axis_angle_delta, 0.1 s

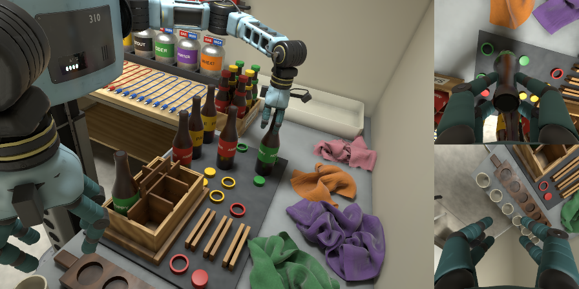R 429 -350 311, 0 0 -100, 64 77 0, 43, tips 19 -29 131, 19 30 131, -19 30 131, -19 -29 131. L 545 259 191, 0 0 -100, 24 -97 0, 23, tips 19 19 131, 19 -20 131, -19 -5 126, -19 5 126. Base. Camera 651 -456 608, -28 76 -59, 90 42 11

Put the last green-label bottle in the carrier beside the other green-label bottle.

right position: 0.0 0.0 0.0; gripper: 4.3; index: 0.0 0.0 0.0; middle: 0.0 -0.1 0.0; ring: 0.0 -0.1 0.0
left position: -0.4 -1.0 2.0; rotation: 0.01 0.08 -1.00 0.5; gripper: 0.8; thumb: 0.0 -2.0 -0.8; index: 0.0 3.0 -1.4; middle: 0.0 1.5 -0.8; ring: 0.0 -1.5 -0.8
base: 0.0 0.0 0.0
